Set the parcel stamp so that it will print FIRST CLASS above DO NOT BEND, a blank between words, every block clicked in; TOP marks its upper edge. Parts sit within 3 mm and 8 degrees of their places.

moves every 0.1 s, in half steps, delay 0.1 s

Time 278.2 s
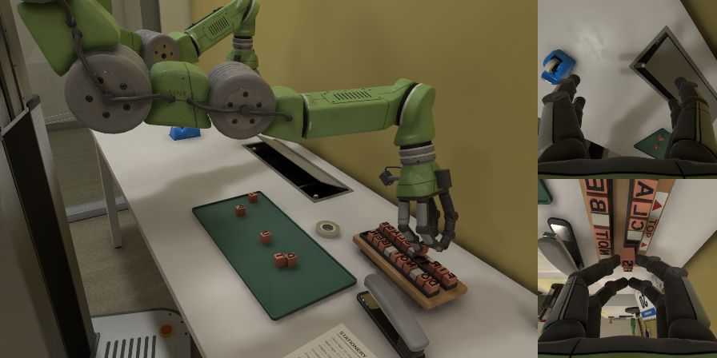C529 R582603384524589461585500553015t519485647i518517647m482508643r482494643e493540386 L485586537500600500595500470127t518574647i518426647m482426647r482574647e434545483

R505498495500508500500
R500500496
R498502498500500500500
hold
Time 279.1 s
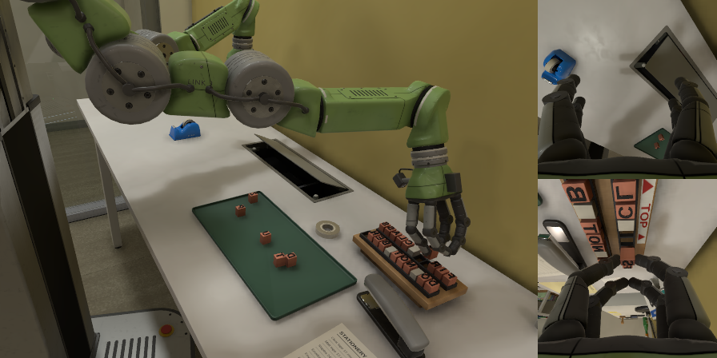C529 R584603382520589459590500545015t519485647i518516647m482507643r482495643e498537386 L484586537500600500595500470127t518574647i518426647m482426647r482574647e433545483

R498516500
R498516498t500531482i500457472m500470480r500530479
R498510498
R496508498
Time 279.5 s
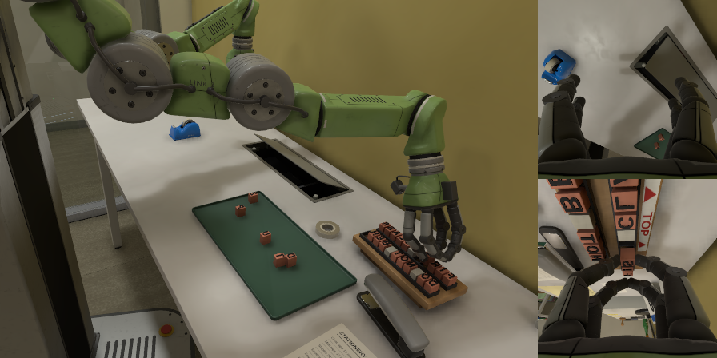C529 R584607383520589459590500545013t519487646i518516646m482506642r482496642e499538387 L484586537500600500595500470127t518574647i518426647m482426647r482574647e433545483

R498506500
R498504500
hold
hold
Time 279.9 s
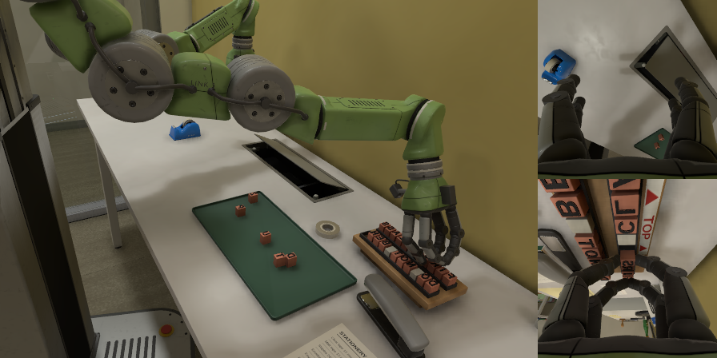C529 R584609383520589459590501545013t519487646i518516646m482505642r482496642e499539387 L484586537500600500595500470127t518574647i518426647m482426647r482574647e433545483

hold
Rt500516493i500475489m500484491r500516491
R498496500t500501500i500499500m500499500r500501500
Rt500499500i500501500m500501500r500499500
R498498498t500499500i500501500m500501500r500499500
Rt500499499i500501499m500501499r500499499
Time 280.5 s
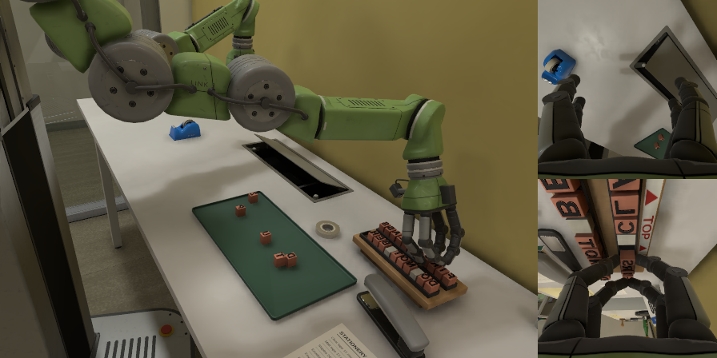C529 R584609383520589459589500545017t519485647i518518647m482507643r482494643e499539387 L484586537500600500595500470127t518574647i518426647m482426647r482574647e434545483

R498498498t500498499i500502499m500502499r500498499
R498496500t500495499i500505499m500508501r500491501
R496494500t500495500i500504500m500510503r500489503
R496488498t500497500i500501500m500509503r500489503
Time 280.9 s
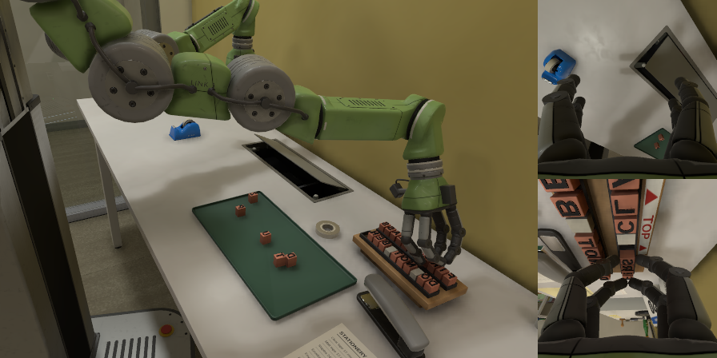C529 R584609383520589459589500545022t519482646i518520646m482510642r482491643e499539387 L484586537500600500595500470127t518574647i518426647m482426647r482574647e433545483

R498484498t500502500i500497500m500503503r500498503
R498480498t500504501i500495501m500499502
R498480498i500496500
Rt500504500i500495500m500495500r500505500
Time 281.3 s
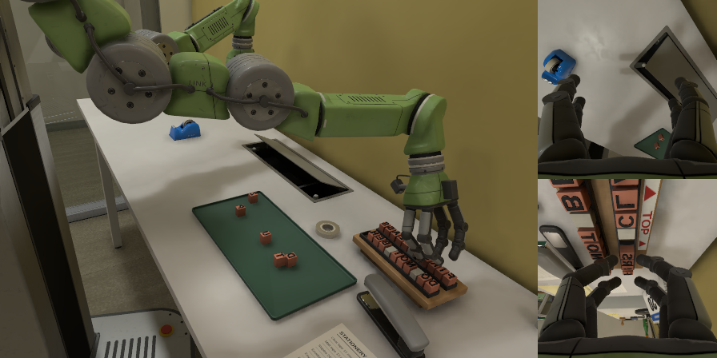C529 R584606383520589459589500545023t519481646i518520647m482518646r482483647e498538387 L484586537500600500595500470127t518574647i518426647m482426647r482574647e433545483

Rt500506500i500494500m500495500r500505500
Rt500506500m500495500r500505500
R498500500t500505500i500495500m500495500r500505500
Rt500506500i500494500m500495500r500505500
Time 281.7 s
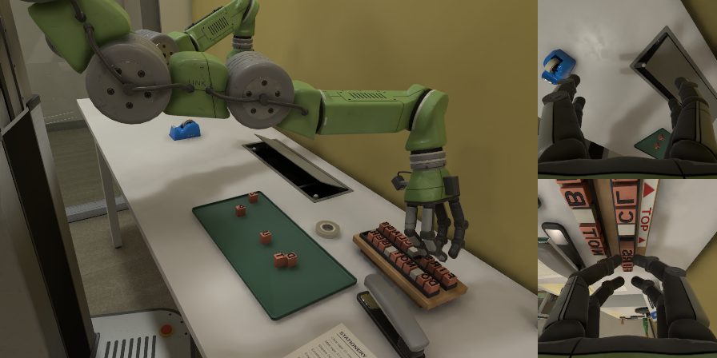C529 R584605383520589459589500545011t519487647i518514647m482512647r482488647e498538386 L484586537500600500595500470127t518574647i518426647m482426647r482574647e434545483

Rt500506500i500494500m500495500r500506500
R496500498t500506500i500494500m500495500r500505500
R494510497t500503498i500495498m500495498r500505498
R494518497t500513493i500481490m500481490r500519490
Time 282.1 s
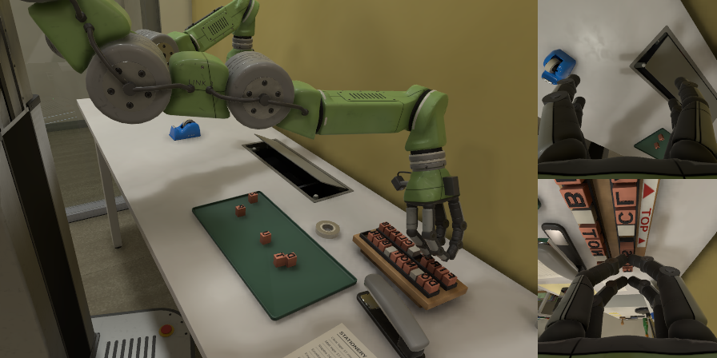C529 R584605383520589459589500545000t519494647i518508647m482508647r482494647e498538387 L484586537500600500595500470127t518574647i518426647m482426647r482574647e433545483

R492524497t500517491i500476487m500476487r500524486
R491530495t500524486i500466478m500466477r500534477
R491530495t500529481i500459470m500459469r500541469
R492526497
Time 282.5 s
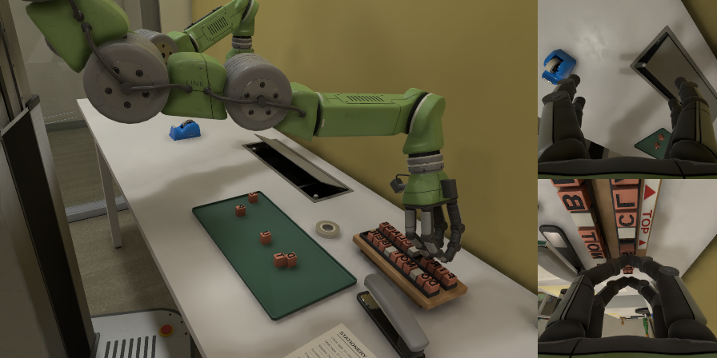C529 R584606383521589459590499545000t518496645i518506646m482505646r482495646e498538386 L484586537500600500595500470127t518574647i518426647m482426647r482574647e434545483

R498506498r500540469
R502484498
R502480498i500460470
R500482500
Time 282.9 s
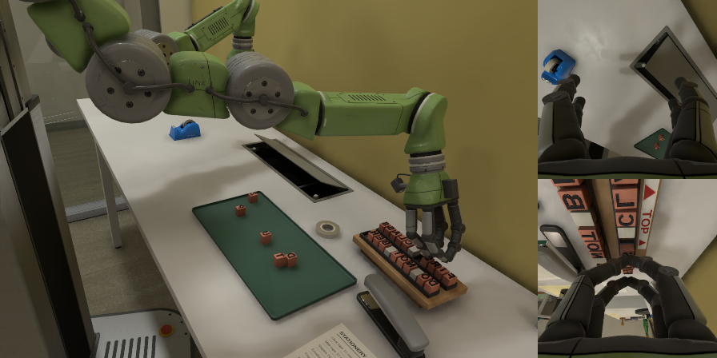C529 R584606382520589459589501545000t519497645i518506646m482505646r482496646e499538386 L485586537500600500595500469127t518574647i518426647m482426647r482574647e434545483

hold
hold
hold
R500500498
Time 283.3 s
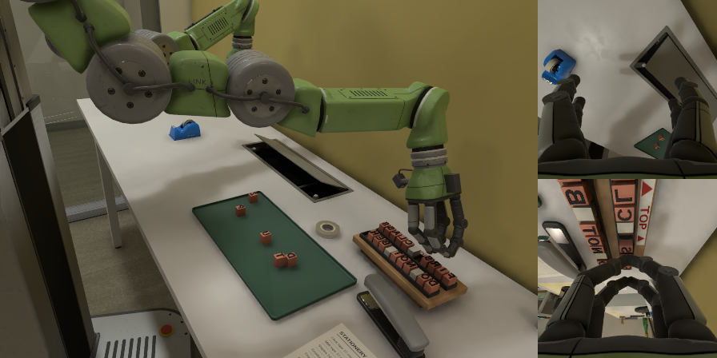C529 R585603383520589459589500545000t519497645i518506646m482505646r482496646e498537387 L484586537500600500595500470127t518574647i518426647m482426647r482574647e433545483

R494500499500506500500t500524484i500463474m500464474r500536473
R482498500500512500500t500509493i500481488m500482488r500518488
R459498503500524498500t500491500i500505499m500505499r500494499e485514504 Le502498500
R433498504500542498500t500484501i500514501m500515501r500484501e477514505
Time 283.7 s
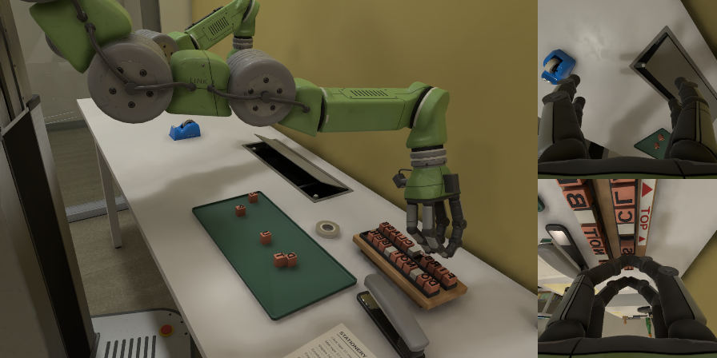C529 R583603383518589458591501541000t519496645i518506646m482505646r482496646e498537387 L485586537500600500595500470127t518574647i518426647m482426647r482574647e434545483

R406500507500560500500i500515502e475504507 Le502500500
R384498512500576502500i500511502
R367502514500586502500t500498500m500504500r500496500
R361500515500590502500i500501500m500501500e457504493
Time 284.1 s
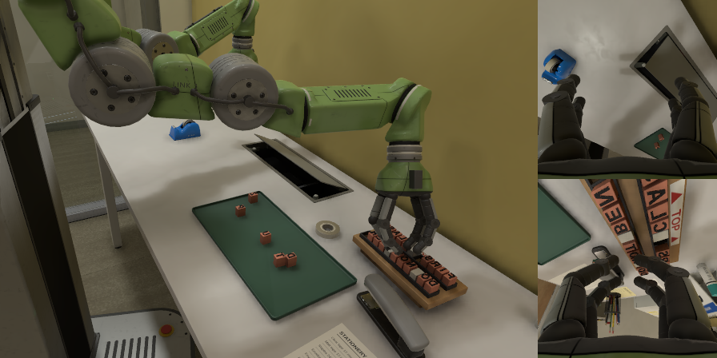C529 R565603384501589454600499502022t519481646i518518647m482518647r482481647e491538387 L484586537500600500595500470127t518574647i518426647m482426647r482574647e433545483

R361502513500592502500r500501500
R363508513500592502500t500501500i500499500m500499500
R373518515500584504500e448496477
R394528513501570504500e450522478
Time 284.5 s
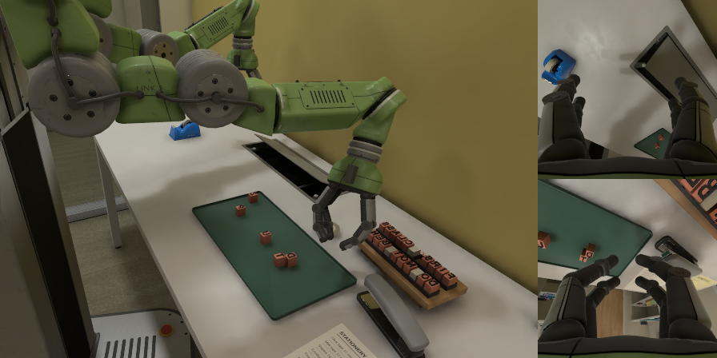C529 R536604387474589463581499441023t519481646i518519647m482519646r482481647e480537384 L484586537500600500595500470127t518574647i518426647m482426647r482574647e434545483

R422532509502554502500i500499500m500499500r500501500e462520481
R449526506500536502500
R471518503500520502500
R488508502
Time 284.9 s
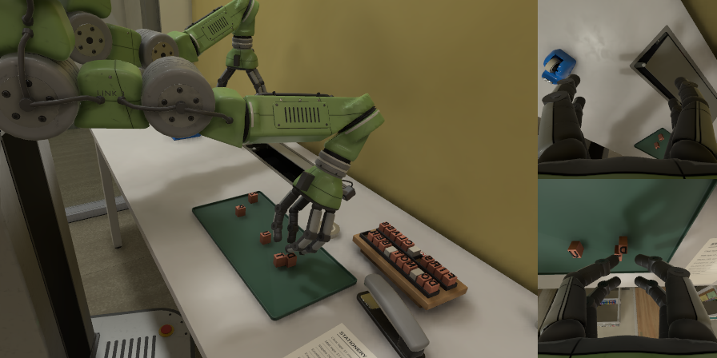C529 R518610390461589476552499414021t519481646i518518647m482518646r482482647e471540380 L484586537500600500595500470127t518574647i518426647m482426647r482574647e434545483

R496502500
hold
hold
R498512500500502500500
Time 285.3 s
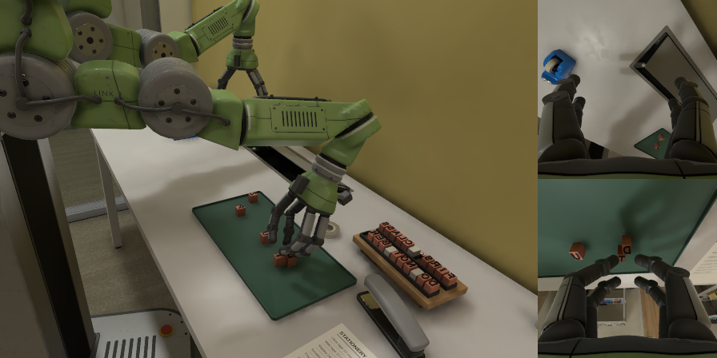C529 R516611390460589477549500413021t519481646i518518647m482518646r482482647e470540380 L484586537500600500595500470127t518574647i518426647m482426647r482574647e434545483

R500526500
R500528498
R500520498t500502500i500497500m500498500r500503500
R498512500t500504500i500495500m500496500r500505500
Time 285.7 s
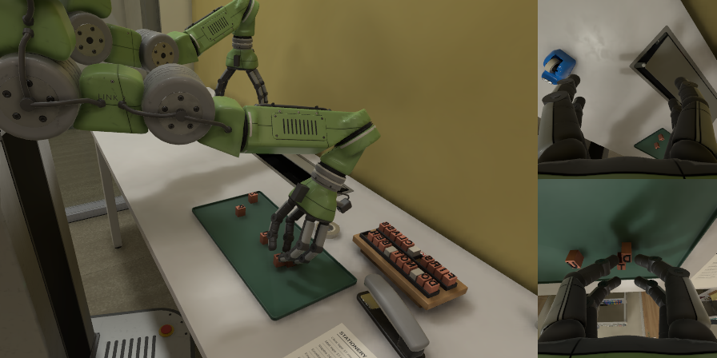C529 R517616390459589478548500412021t519482646i518518647m482518646r482482647e471542380 L484586537500600500595500470127t518574647i518426647m482426647r482574647e434545483

Ri500495500m500496500r500505500
R498502498t500504500i500495500m500495500r500505500
R498500498t500504500m500496500
Rt500501500i500497499m500498499r500503499
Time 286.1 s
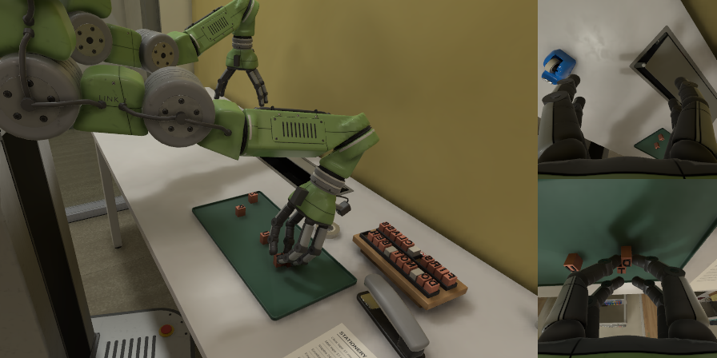C529 R517617390459589478548500412012t519486646i518513647m482513646r482488647e471543380 L484586537500600500595500470127t518574647i518426647m482426647r482574647e434545483

Rt500503498i500492496m500495497r500506497
Rt500505497i500489495m500493496r500509496
R498494500t500506497
R498486500t500507498i500491497m500495499
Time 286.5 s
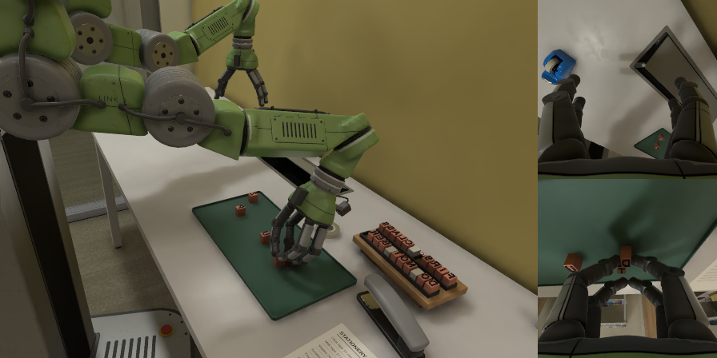C529 R517617390459589478548500412010t519486646i518512646m482508644r482494644e471544380 L484586537500600500595500470127t518574647i518426647m482426647r482574647e434545483

R498472498
R498462498
R503468494
R508486487
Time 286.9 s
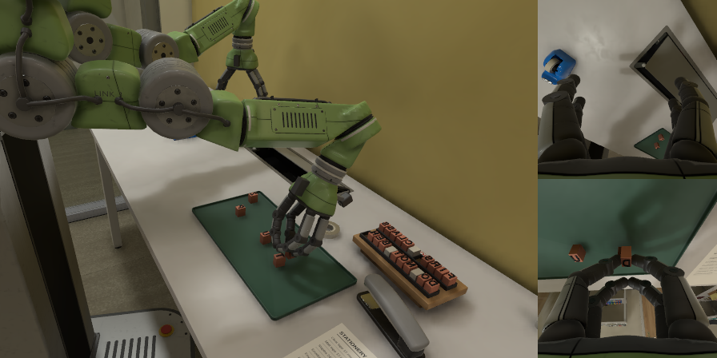C529 R517611390460589478548500412010t519486646i518512646m482507644r482494644e470540380 L484586537500600500595500470127t518574647i518426647m482426647r482574647e434545483

R510498483
R512500483
R508508487
R501524494
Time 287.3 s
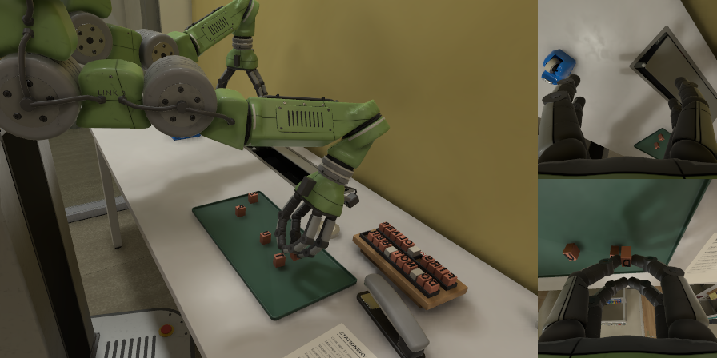C529 R519611387459589478548500412010t519486646i518512646m482507644r482494644e472539379 L484586537500600500595500470127t518574647i518426647m482426647r482574647e434545483

R498530498e502524500
R498526500e502524500 Le502500502
R500516498
R500508498t500506498i500491497m500497499
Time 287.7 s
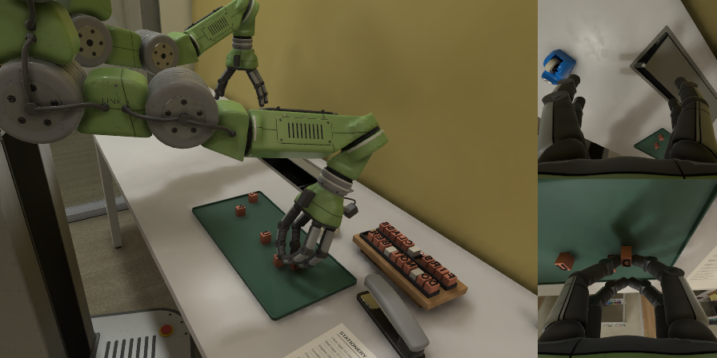C529 R519616387459589478548500412010t519486646i518512646m482507644r482494644e473543379 L484586537500600500595500470127t518574647i518426647m482426647r482574647e434545483

R498504500t500503499i500496499m500499499r500502499
Rt500499500i500501500m500501500r500499500
hold
R498500498t500498500i500502500m500502500r500498500
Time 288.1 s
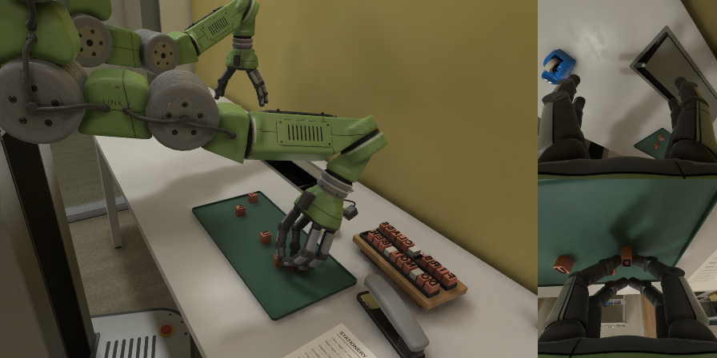C529 R519617387460589478548500412012t519485646i518513647m482508644r482493644e473544379 L484586537500600500595500470127t518574647i518426647m482426647r482574647e434545483

Rt500498500i500502500m500502500r500498500
Rt500497500i500503500m500503500r500497500
Rt500498500i500503500m500505501r500493501
Rm500506502r500492502
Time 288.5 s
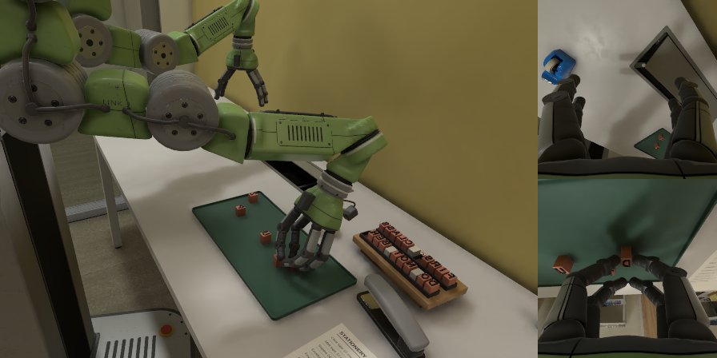C529 R519617387460589478548500412017t519483646i518516647m482510644r482491644e473544379 L484586537500600500595500470127t518574647i518426647m482426647r482574647e434545483

Ri500502500m500506502
Rr500496501
R498494500r500497501
R498484500m500502500
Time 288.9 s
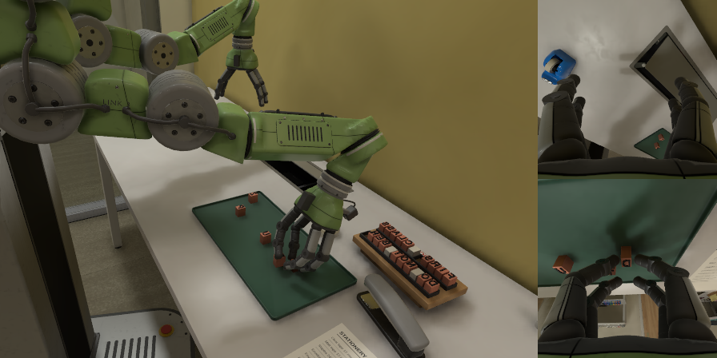C529 R519617387460589478548500412020t519482646i518518647m482516646r482484646e473544379 L484586537500600500595500470127t518574647i518426647m482426647r482574647e434545483

R498474498
R498468498
R498474498
R498488500
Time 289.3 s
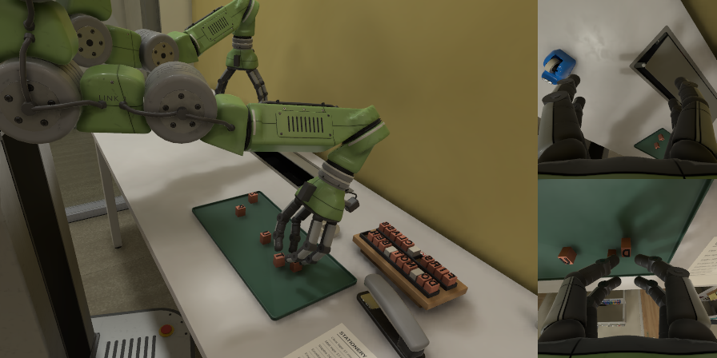C529 R519612387460589478548500412020t519482646i518518647m482518646r482482647e472541379 L484586537500600500595500470127t518574647i518426647m482426647r482574647e434545483

hold
hold
R500492498500490500500t500499500i500501500m500501500r500499500
R500488498500480500500t500497500i500503500m500503500r500497500
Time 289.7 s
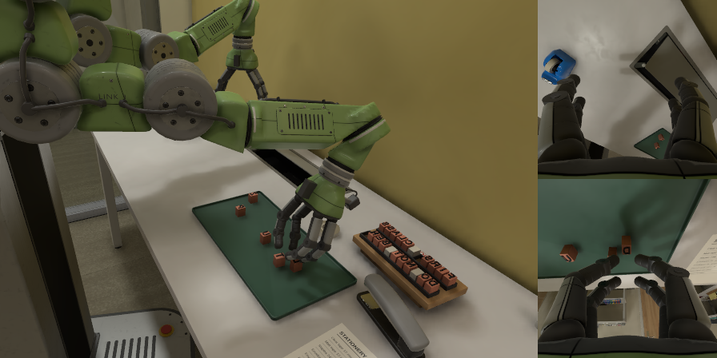C529 R519611387460589477548500413020t519482646i518518647m482518646r482482647e472540379 L484586537500600500595500470127t518574647i518426647m482426647r482574647e434545483

R500488498500464500500
R499492496500448500500
R501494494500430500500
R502498496500418500500e457528503 Le502498500
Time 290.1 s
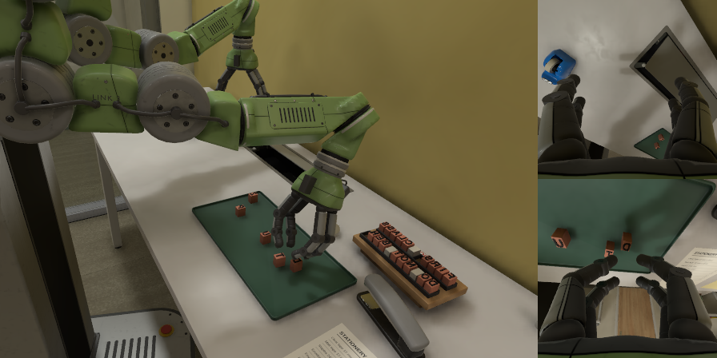C529 R520609386469589466573500432026t519479646i518521647m482521646r482480647e469542380 L484586537500600500595500470127t518574647i518426647m482426647r482574647e434545483

R504498497500412500500
R504500497500410500500
R502502498500410500500
R504504499500412500500
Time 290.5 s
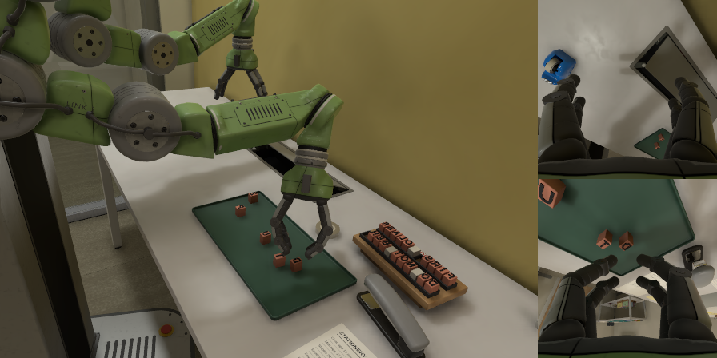C529 R522609385495589454599500489026t519479646i518521647m482521646r482479647e458549379 L484586537500600500595500470127t518574647i518426647m482426647r482574647e434545483

R504506499500422500500
R504508499500436500500
R502508500500456500500
R500506500500472500500
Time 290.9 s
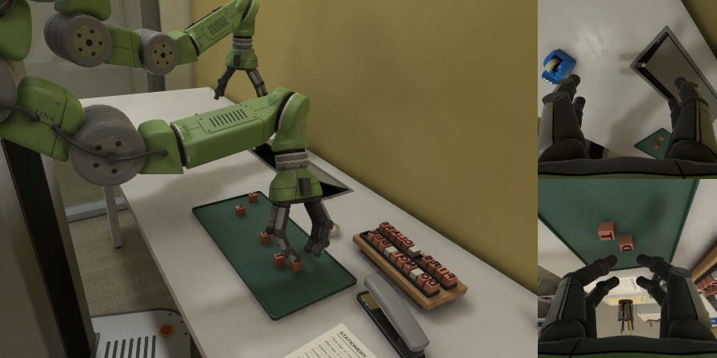C529 R524610385519589458592500540026t519479646i518521647m482521646r482479647e446557373 L484586537500600500595500470127t518574647i518426647m482426647r482574647e434545483

R500504500500486500500
hold
hold
hold
R496512500
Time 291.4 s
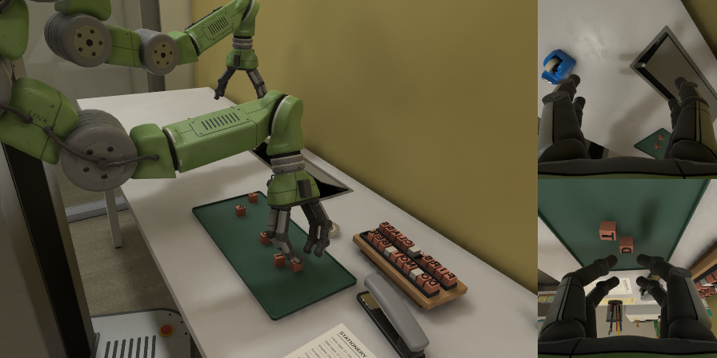C529 R524611386522589460587500548026t519479646i518521647m482521646r482479647e443559372 L484586537500600500595500470127t518574647i518426647m482426647r482574647e434545483

R496524500500502500500
R496526498
R498520498t500503500i500497500m500498500r500503500
R498512498t500505500i500494500m500496500r500506500
